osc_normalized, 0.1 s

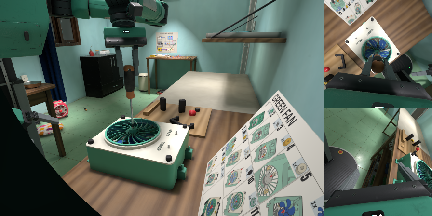R 268 -3 863, -13 81 -57, 60 52 61, 110. L 511 175 1055, 16 -11 -98, -56 -83 0, 31. Base. Camera 894 -204 1153, -53 76 -37, 82 57 -1

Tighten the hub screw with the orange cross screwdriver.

[0.000, 0.000, 0.000, 0.000, 0.000, 0.000, -1.00, 0.005, -0.004, -0.006, -0.008, 0.009, -0.099, 0.60, 0.000, 0.000, 0.000]
